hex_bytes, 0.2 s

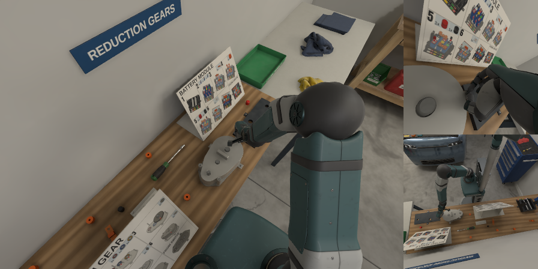R 173 766 445, 0 100 2, -4 -2 100, 0, tips 14 35 107, 20 55 109, 7 44 72. Base. Head 38 59. Camera 841, 0 86 51, 100 0 0

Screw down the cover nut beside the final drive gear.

800800800800800800FFF80F7DE80D7F1821810800800800800800800800800
